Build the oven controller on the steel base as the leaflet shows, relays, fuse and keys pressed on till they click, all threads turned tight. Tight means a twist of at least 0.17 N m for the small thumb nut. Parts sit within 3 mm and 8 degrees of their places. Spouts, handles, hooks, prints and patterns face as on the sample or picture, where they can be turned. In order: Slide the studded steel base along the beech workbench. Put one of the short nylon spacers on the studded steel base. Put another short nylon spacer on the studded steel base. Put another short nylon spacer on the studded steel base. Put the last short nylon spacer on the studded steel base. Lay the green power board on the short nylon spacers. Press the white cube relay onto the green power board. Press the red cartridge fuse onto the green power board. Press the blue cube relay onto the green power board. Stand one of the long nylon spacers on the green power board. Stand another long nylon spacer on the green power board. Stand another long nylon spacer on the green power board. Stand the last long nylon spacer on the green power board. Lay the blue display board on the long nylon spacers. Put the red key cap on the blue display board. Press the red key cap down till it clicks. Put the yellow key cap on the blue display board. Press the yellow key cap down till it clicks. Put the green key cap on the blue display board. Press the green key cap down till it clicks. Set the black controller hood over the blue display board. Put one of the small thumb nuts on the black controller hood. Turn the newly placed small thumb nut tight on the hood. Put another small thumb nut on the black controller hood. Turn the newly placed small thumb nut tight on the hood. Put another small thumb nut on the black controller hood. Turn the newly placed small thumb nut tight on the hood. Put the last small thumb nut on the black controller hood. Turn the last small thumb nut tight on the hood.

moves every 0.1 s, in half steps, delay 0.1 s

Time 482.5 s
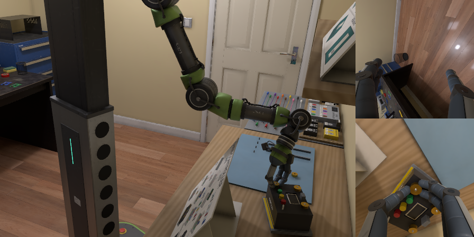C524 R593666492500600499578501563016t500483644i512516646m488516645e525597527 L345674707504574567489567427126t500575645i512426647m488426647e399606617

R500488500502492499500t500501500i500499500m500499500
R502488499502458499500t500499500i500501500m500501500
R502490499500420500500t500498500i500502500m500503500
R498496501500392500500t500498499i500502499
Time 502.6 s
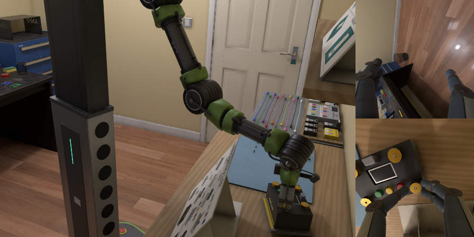C524 R591664463500600499490499400024t500479644i512521646m488521646e528588501 L345673706504574567489567427126t500575645i512426647m488426647e399606617

R497506503501454502500t500503501i500496501m500496501
R499506503t500504500i500501500m500495500
R498504501500506500500t500502499i500499499m500498499
R500502500500546500500t500504498i500496498m500496498
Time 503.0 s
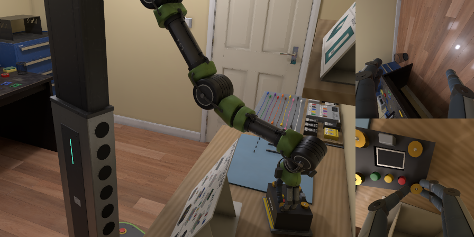C524 R591665463500600500520500402018t500483645i512519647m488517647e532585500 L346674707504574567489567427126t500575645i512426647m488426647e399606617

R500500500499590498500t500507497i500492498m500493497
R500500500499622498500t500504498i500496499m500496498
R500498500499632498500t500505498m500496498
R500498500501634497500t500506498i500496499m500495499
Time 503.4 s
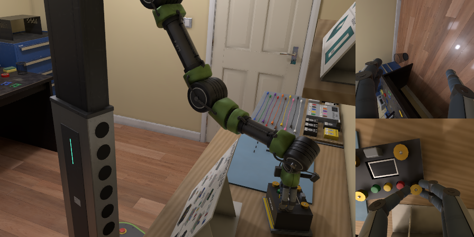C524 R592665463500600499469499405015t500484644i512516646m488516646e523592505 L345674707504574567489567427126t500575645i512426647m488426647e399606617

R500498500501634497500t500507497m500494498
R498498501499636498500i500495498
R498498501499628498500t500508497i500494498m500493498
R498498501499590498500
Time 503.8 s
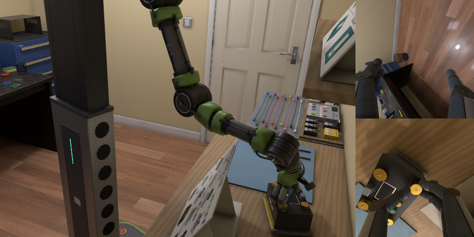C524 R592665462499600500410499457015t500484644i512516646m488516646e513599515 L345673707504574567489567427126t500575645i512426647m488426647e399606617

R498498501499546498500
hold
hold
hold
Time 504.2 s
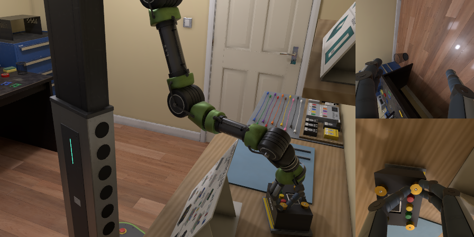C524 R592665462500600500401500485015t500484644i512516646m488515646e511601517 L345674707504574567489567427126t500575645i512426647m488426647e399606617

R496492501t500506498i500495499m500496499
R496488501500490500500t500502500i500498500m500499500
R496488501500454500500t500499500i500501500m500501500
R496490501500412500500t500498500i500502500m500502500
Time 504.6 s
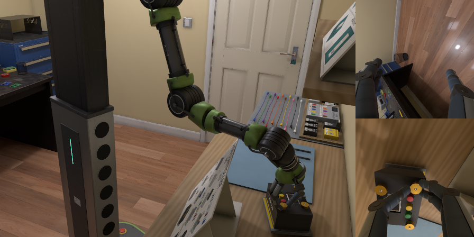C524 R592665462500600500402500478017t500483645i512517646m488516646e511600516 L346673707504574567489567427126t500575645i512426647m488426647e399606617

R496494501500380500500t500497499i500503499m500503499
R498496501500368500500m500503500
R500498500500364500500i500501500
R500498500502364499500t500498501i500501501m500503501
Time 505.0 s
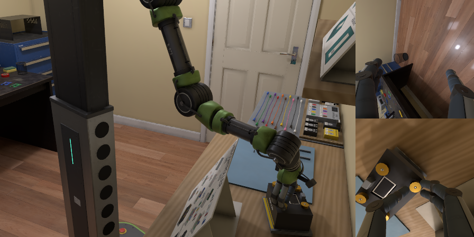C524 R591664463500600499443499418022t500480644i512520646m488519646e520595507 L345674707504574567489567427126t500575645i512426647m488426647e399606617

R498498501503366501500i500502501
R498498501503374501500t500500502i500498501m500497501
R497502503501412502500t500503501i500496500
R497506503500454500500i500495500m500495500
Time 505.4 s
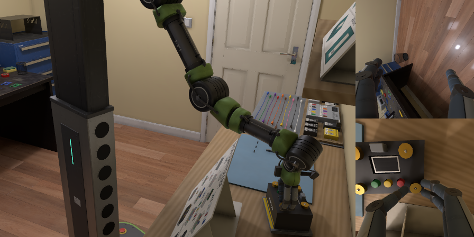C524 R591664463500600500513500401022t500480645i512519647m488518647e531586500 L346673707504574567489567427126t500575645i512426647m488426647e399606617

R497508503t500505500i500495500m500496500
R498504501500506500500t500502499i500498499m500497499
R500502500500546500500t500505498i500495498m500495498
R500500500500590500500t500508496i500493497m500492497
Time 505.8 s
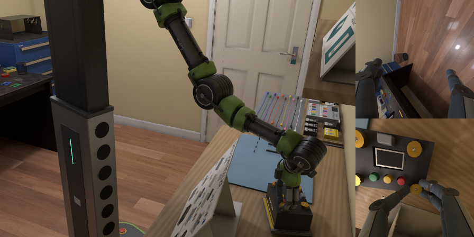C524 R591665463500600499513499401016t500483645i512516646m488516647e531586500 L345674707504574567489567427126t500575645i512426647m488426647e399606617

R501500502500622500500
R501498502500632500500t500509497i500493498m500492497
R500498500499636498500
R500498500499636498500
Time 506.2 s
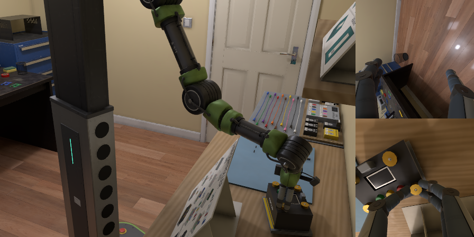C524 R592665463499600499442499418014t500484644i512516646m488515646e520594507 L345674707504574567489567427126t500575645i512426647m488426647e399606617

R500498500499636498500
R500498500499628496500t500506498i500495499m500494499
R498492501499588496500t500502499i500498499m500498499
R498488501499536496500t500499500i500501500m500501500
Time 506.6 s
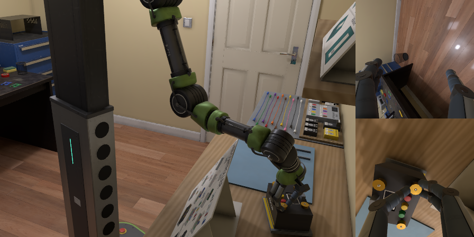C524 R592665462499600500402499479015t500483645i512516646m488515647e511600516 L345674707504574567489567427126t500575645i512426647m488426647e399606617

R498488501499468498500t500498500i500502500m500502500
R496492501500414500500t500497500i500503500m500504500
R498496501500380500500t500497500
R498498501500368500500
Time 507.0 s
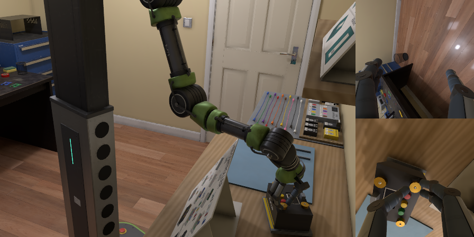C524 R591664463500600500416499446022t500480645i512519646m488518646e515598512 L345674707504574567489567427126t500575645i512426647m488426647e399606617

R500498500500366500500i500502500m500503500
R498498501502366499500t500498500i500502500
R498498501503364501500
R498498501503372501500t500503501i500496500m500496500
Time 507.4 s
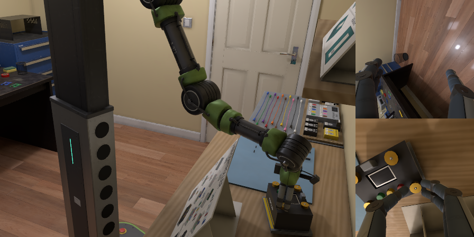C524 R591664462500600499480499402025t500479645i512521647m488521646e526590503 L345674707504574567489567427126t500575645i512426647m488426647e399606617

R497502503501410502500
R497506503i500495500m500495500
R497508503500488500500t500501500i500499500m500499500
R498504501500508500500t500504498i500497499m500497499
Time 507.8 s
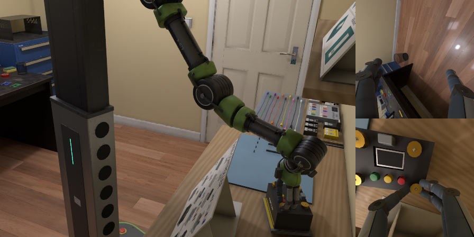C524 R591665463500600500520500402019t500482646i512518647m488517647e532585500 L346673707504574567489567427126t500575645i512426647m488426647e399606617

R500500500500546500500t500507497i500494498m500495498
R500500500500588500500t500510496i500492497m500492497
R500500500499620498500
R500498500499632498500
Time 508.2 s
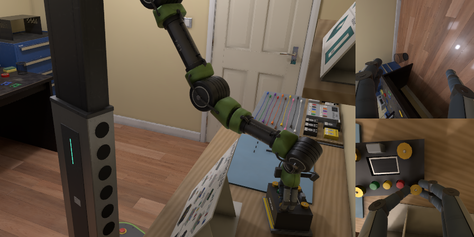C524 R591666463499600499479499402014t500484644i512516646m488516646e526590503 L346674707504574567489567427126t500575645i512426647m488426647e399606617

R500498500499636498500
R500498500499636498500
R500498500499636498500
R498496501499628498500t500506498i500495499m500495499
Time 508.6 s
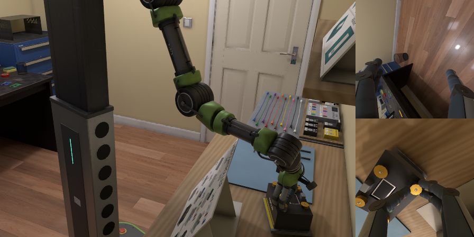C524 R592666462499600500415499448014t500484644i512516646m488516646e515598512 L345674707504574567489567427126t500575645i512426647m488426647e399606617

R498492501499588498500t500502500i500498500m500498500
R498488501499538498500t500499500i500501500m500501500
R496488501499468498500t500498500i500502500m500502500
R496492501499414498500t500497499i500503499m500504499
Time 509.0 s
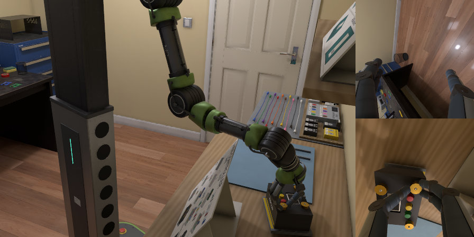C524 R592664463499600500402500478018t500482645i512518647m488517646e511600516 L345674707504574567489567427126t500575645i512426647m488426647e399606617

R498496501500378500500
R500498500500368500500m500502500
R500498500500366500500t500499500m500501500
R498498501502366499500t500498501i500502501m500502501
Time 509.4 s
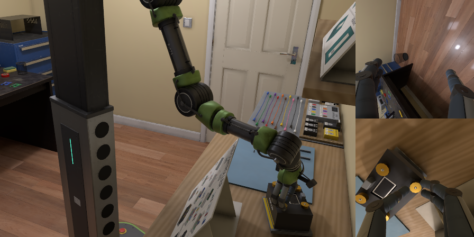C524 R591664463500600499443499418023t500480644i512520646m488520646e520594507 L345674707504574567489567427126t500575645i512426647m488426647e399606617

R498498501502364499500t500498501
R496498501503372501500t500501501i500498501m500498501
R497502503503410501500t500503501i500496500m500496500
R497506503i500495500
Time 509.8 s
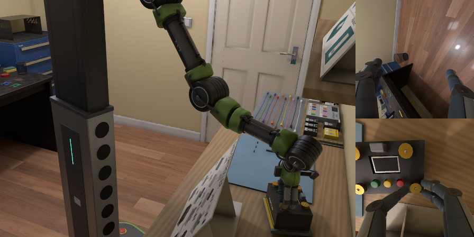C524 R591664463500600500514500401022t500480645i512519647m488519646e531586500 L345674707504574567489567427126t500575645i512426647m488426647e399606617

R499506503500488500500t500504500i500495500m500496500
R498504501498508501500t500502499i500498499m500499500
R498502501498546501500t500505498i500496498m500496499
R500500500500590500500t500507497i500494498m500494498
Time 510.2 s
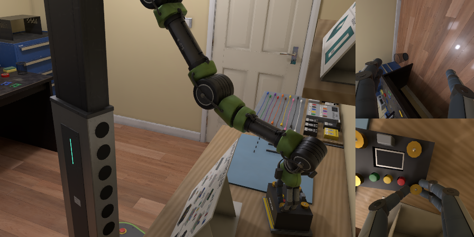C524 R591665463500600499512499401017t500483645i512517646m488517646e531586500 L345674707504574567489567427126t500575645i512426647m488426647e399606617

R500500500499620498500t500507497i500494498m500493497
R500498500499632498500t500507497i500494498
R500498500499634498500
R500498500501636497500
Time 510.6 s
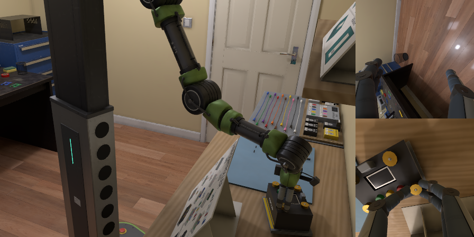C524 R592666463499600499442499418015t500484644i512516646m488516646e520594507 L345674707504574567489567427126t500575645i512426647m488426647e399606617

R500498500499636498500
R500498500499628498500
R498498501499590498500
R498498501499548496500
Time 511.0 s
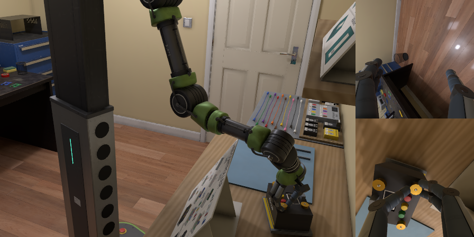C524 R592666462499600500402499479015t500484644i512516646m488516646e512600516 L345674707504574567489567427126t500575645i512426647m488426647e399606617

hold
hold
hold
R498492501500498500500t500505499i500496499m500496499
R498488501500490500500t500502500i500498500m500499500
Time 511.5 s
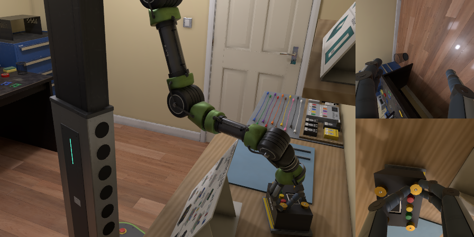C524 R592666462500600500401500486015t500484644i512516646m488516646e510601517 L345674707504574567489567427126t500575645i512426647m488426647e399606617

R496488501501452502500t500499500i500501500m500501500
R497490503498410501500t500498500i500502500m500502500
R496492501500380500500t500497499i500503499m500504499
R498496501502368499500m500503500
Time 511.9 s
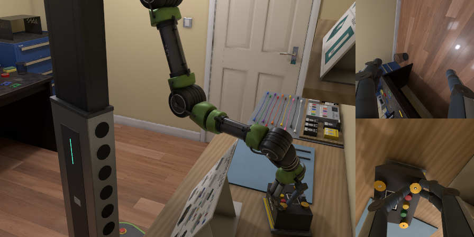C524 R592664463499600499411499455019t500481645i512518646m488517646e515598512 L345674707504574567489567427126t500575645i512426647m488426647e399606617

R500498500502366499500
R500498500502366499500t500498501i500502501m500502501
R498498501500366500500t500498501m500502501
R498498501501374502500t500501501i500498501m500498501
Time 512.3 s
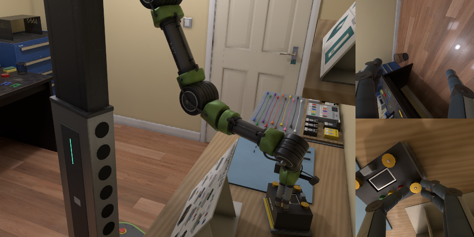C524 R591664463500600499470499404024t500479645i512520646m488520646e526590503 L345674707504574567489567427126t500575645i512426647m488426647e399606617

R497502503503410501500t500503501i500495500m500496501
R497506503t500504501i500495500m500495500
R497508503t500504500i500496500m500496500
R498504501500506500500t500502499i500498499m500498499
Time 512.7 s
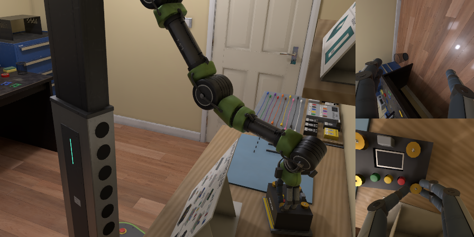C524 R591665463500600500519500402018t500482646i512517647m488517647e532585499 L346674707504574567489567427126t500575645i512426647m488426647e399606617

R501502502498546501500t500504498i500495498m500495498
R501500502498590501500t500508496i500493497m500492497
R501500502500622500500
R500498500499632498500t500508497i500493498m500492498
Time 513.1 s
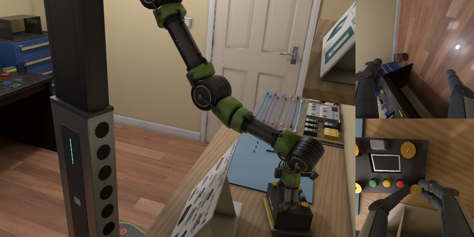C524 R591666463499600499488499401014t500484644i512516646m488516646e526590503 L345674707504574567489567427126t500575645i512426647m488426647e399606617

R500498500499634498500
R500498500499634498500
R500498500499636498500i500493498
R500498500499628498500t500506498i500494498m500494498
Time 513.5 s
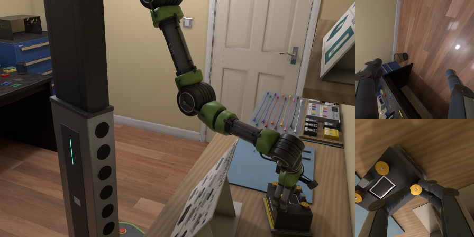C524 R592666462499600500421499439014t500484644i512516646m488515646e515598512 L345674707504574567489567427126t500575645i512426647m488426647e399606617

R498492501499590496500t500502499i500498499m500498499
R498488501499538496500t500499500i500501500m500501500
R496488501499468498500t500498500i500502500m500502500
R496492501498414501500t500497500i500503500m500504500
